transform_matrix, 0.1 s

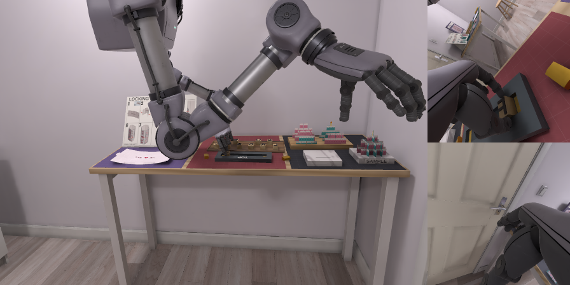R 464 -353 354, 32 -3 -95, 60 -76 23, 96, tips 15 -12 123, 26 105 124, 5 106 125, -16 106 122, -40 102 103. L 235 418 36, 34 -11 -94, 7 99 -10, 21, tips 14 -22 124, 23 -71 126, 5 -45 63, -12 -43 55, -28 -40 50. Base. Camera 178 -827 462, 0 96 -29, 100 -2 -6
right matrix: 0.728 0.604 0.324 0.464 0.645 -0.764 -0.026 -0.353 0.232 0.228 -0.946 0.354; gripper: 0.096; thumb: 0.015 -0.012 0.123; index: 0.026 0.105 0.124; middle: 0.005 0.106 0.125; ring: -0.016 0.106 0.122; little: -0.040 0.102 0.103
left matrix: -0.940 0.068 0.335 0.235 0.031 0.993 -0.114 0.418 -0.341 -0.097 -0.935 0.036; gripper: 0.021; thumb: 0.014 -0.022 0.124; index: 0.023 -0.071 0.126; middle: 0.005 -0.045 0.063; ring: -0.012 -0.043 0.055; little: -0.028 -0.040 0.050
base: 0.000 0.000 0.000

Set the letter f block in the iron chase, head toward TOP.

right matrix: 0.729 0.603 0.324 0.464 0.644 -0.764 -0.026 -0.353 0.232 0.227 -0.946 0.354
left matrix: -0.943 0.067 0.325 0.235 0.029 0.992 -0.120 0.418 -0.330 -0.103 -0.938 0.044; gripper: 0.036; thumb: 0.015 -0.011 0.124; index: 0.024 -0.081 0.125; middle: 0.005 -0.045 0.069; ring: -0.012 -0.042 0.060; little: -0.028 -0.039 0.054
